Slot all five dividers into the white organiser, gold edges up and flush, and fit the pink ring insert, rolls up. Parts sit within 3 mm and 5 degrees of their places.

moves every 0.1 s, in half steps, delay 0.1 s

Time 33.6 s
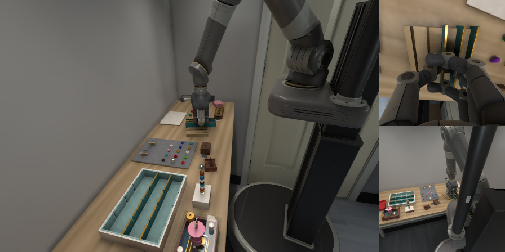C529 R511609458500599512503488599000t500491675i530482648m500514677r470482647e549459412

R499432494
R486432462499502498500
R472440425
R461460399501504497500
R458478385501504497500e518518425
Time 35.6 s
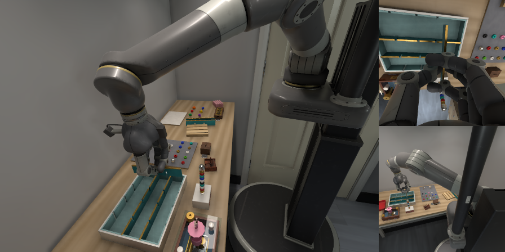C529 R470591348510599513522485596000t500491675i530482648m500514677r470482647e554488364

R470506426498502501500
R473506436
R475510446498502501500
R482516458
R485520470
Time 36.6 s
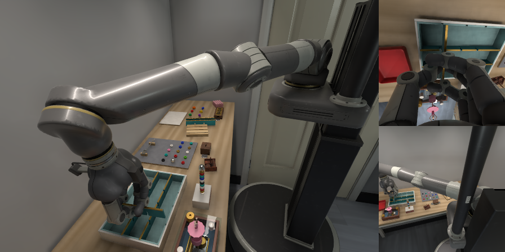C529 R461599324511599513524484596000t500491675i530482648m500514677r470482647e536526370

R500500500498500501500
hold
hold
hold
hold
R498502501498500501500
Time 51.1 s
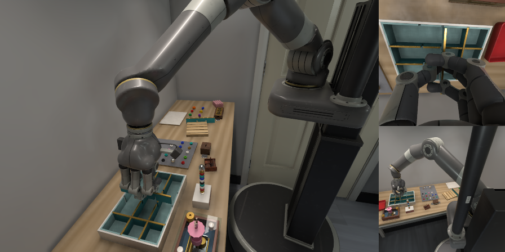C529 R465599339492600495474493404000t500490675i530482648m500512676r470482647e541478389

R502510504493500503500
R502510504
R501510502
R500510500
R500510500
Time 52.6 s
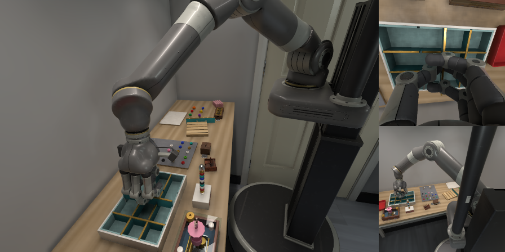C529 R465606340499599489474489404000t500490674i530482648m500512676r470482647e535483393

R504514498
R502512499
R500510500
R498510501
R498510501
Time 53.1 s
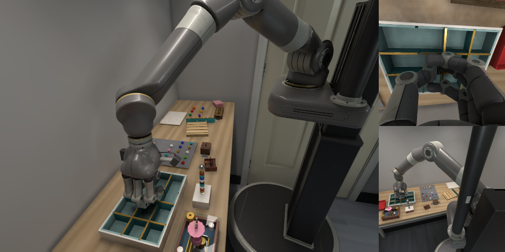C529 R466609339498599489474489404000t500490674i530482648m500512676r470482647e535484392

R500510500
R501508502
R501506502
R500504500
hold
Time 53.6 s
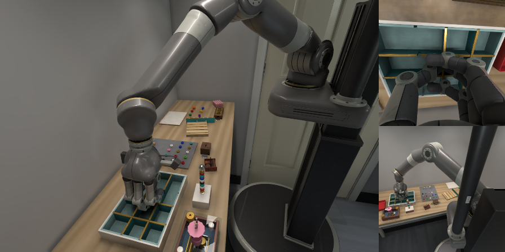C529 R465612340497599489474489404000t500490674i530482648m500512676r470482647e534486392

hold
Rt500492501m500504500
Rt500489500m500505499
Rm500505499
Rt500491501m500505500
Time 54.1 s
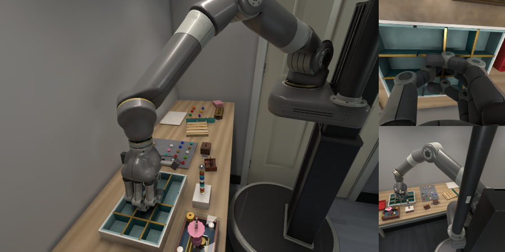C529 R465612339497599489474489404005t500486675i530482648m500514676r470482647e534486392

Rt500497501m500502501
Rt500500501m500499502
Rt500502501
hold
hold
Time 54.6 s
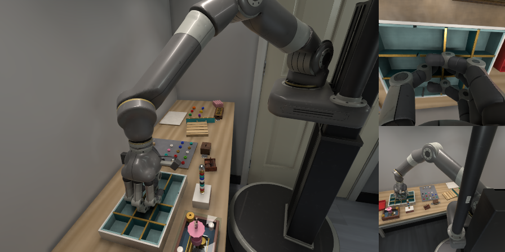C529 R465612340497599489474489404014t500480675i530482648m500517677r470482647e534486392

hold
hold
R501486502
R501468502
R502446504
R505432511
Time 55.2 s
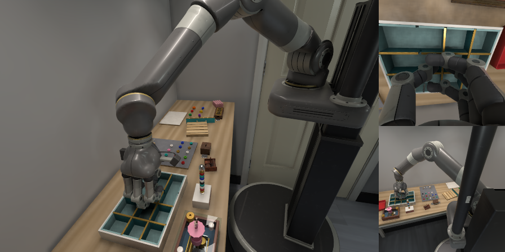C529 R466607340497599489474489404012t500481676i530482648m500516678r470482647e535484393

R515430541500498500500e529440527
R526438576
R533454603500496500500
R537474617502494499500
R540490620501494497500
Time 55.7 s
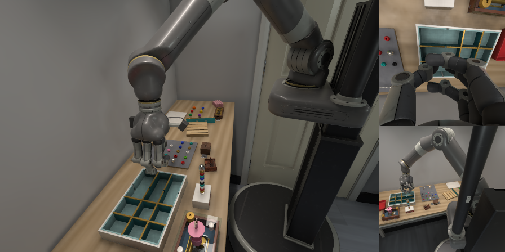C529 R472591358496599489476488404012t500481676i530482648m500516678r470482647e543467403

R540498620501494497500
R539500622502492499500
R540500620502492499500
R540500620501492497500
R540500620501492497500e530474550
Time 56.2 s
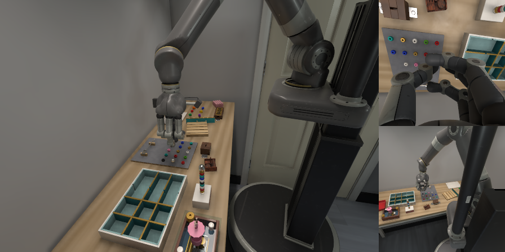C529 R483591391498599489483489402012t500481676i530482648m500516678r470482647e552455421

R540500620502492499500
R539500618502492499500
R538500621502492499500
R540500620504494498500
R540498620504494498500
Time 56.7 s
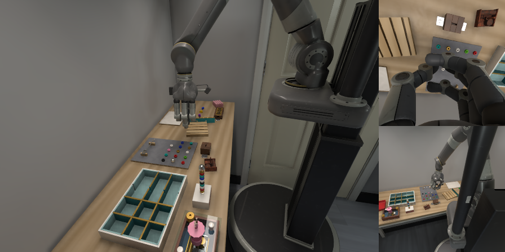C529 R494591424498599490491490401012t500481676i530482648m500516678r470482647e560449436

R539500618502494499500
R540502620502494499500
R540504620502494499500
R538508614502494499500
R537516606
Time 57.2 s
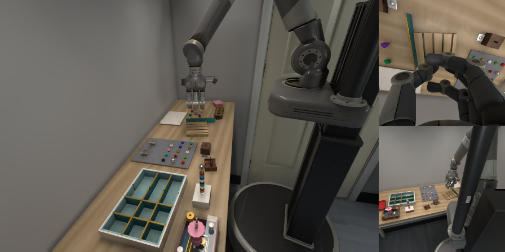C529 R506591457499600491497491400012t500481676i530482648m500516678r470482647e568446449

R526528582
R518536558e484518529
R510536528e479518518
R503528507e482514510
R499516498e488508503
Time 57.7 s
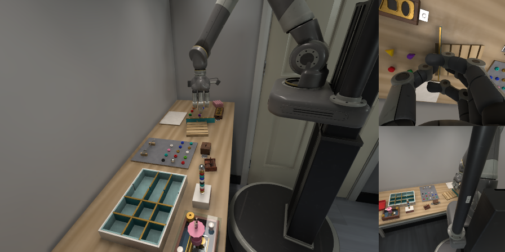C529 R512599474500600491498491400012t500481676i530482648m500516678r470482647e567450460

Re495502498
R500498500500500500500
R500498500
hold
hold
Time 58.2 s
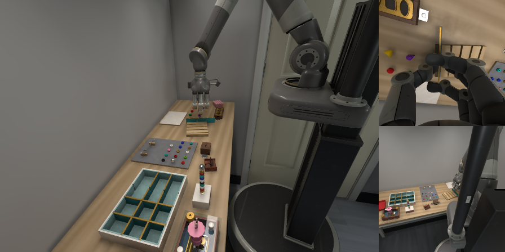C529 R511600474500600491497491400012t500481676i530482648m500516678r470482647e565451460

R499516503
R498532505
R499540503
R500540500500498500500
R502532499
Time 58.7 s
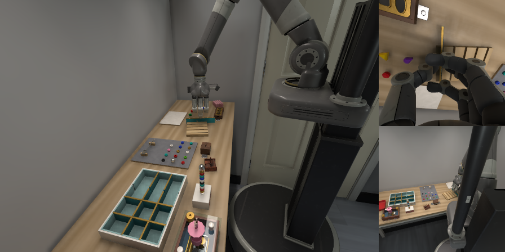C529 R511607474500600491498491400012t500481676i530482648m500516678r470482647e562454463

R500520500
R500510500
hold
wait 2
Rt500508499m500490497
hold
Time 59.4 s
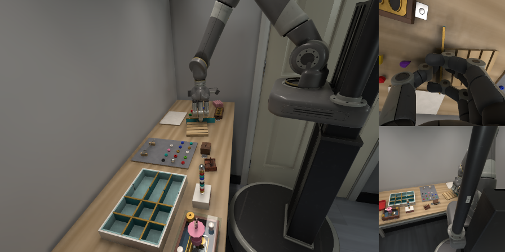C529 R511612474500600491498491400012t500481676i530482648m500516678r470482647e559457465

Rm500490497
Rt500505499m500491497
Rt500507498m500490496
Rt500510497m500489495
Rt500512496m500489495
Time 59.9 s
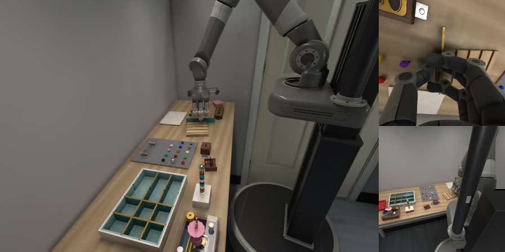C529 R511611474500600491498491400000t500487676i530482648m500510676r470482647e559457464

Rt500514495
Rt500515494
Rm500489495
hold
hold
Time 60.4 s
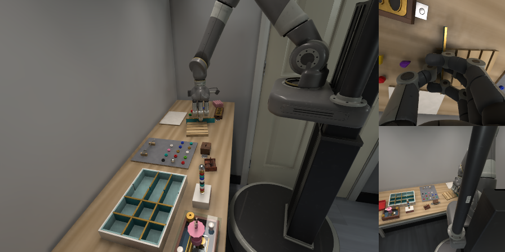C529 R511611474500600491498491400000t500490675i530482648m500512677r470482647e559457464

R500486500
R500470500
R500452500
R498438496
R489432470500502500500
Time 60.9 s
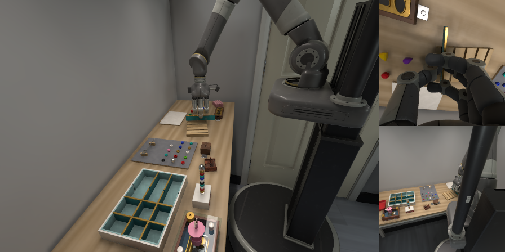C529 R511605474500600491498491400000t500491675i530482648m500513677r470482647e562454462

R480436439
R471454412500502500500
R464474396500504500500
R461488388498506501500
R460496386499508503500e481500450
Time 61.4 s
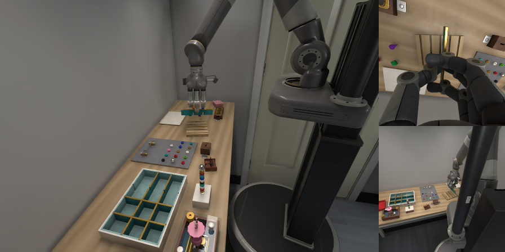C529 R505591456499600492496492400000t500491675i530482648m500513677r470482647e568446450

R463498388499508503500e478504448
R463500388499508503500
R464500389499508503500
R463500388499508503500
R463500388497508503500
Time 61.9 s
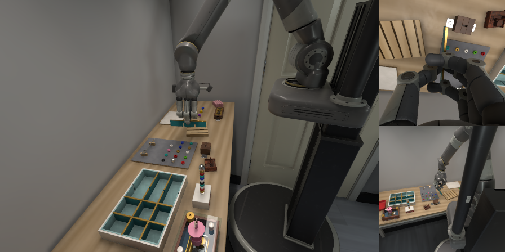C529 R494591425497600492488491401000t500491675i530482648m500513677r470482647e562448436

R463500388497508503500
R461498388499508503500
R463498388499508503500
R462500386500508504500
R463500388500506504500e479526435
